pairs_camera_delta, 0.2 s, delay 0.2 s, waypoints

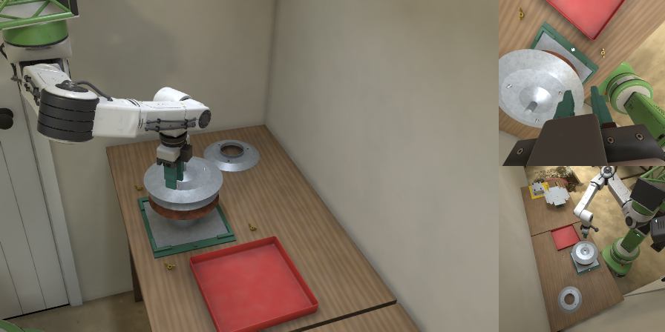R -198 37 1305, -6 81 58, -33 53 -78, 30. Base. Camera 1044, 6 -81 -58

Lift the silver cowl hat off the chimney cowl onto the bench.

position x=+9 y=-55 z=+75 rotation rx=+0.1 ry=+0.1 rz=+0.0
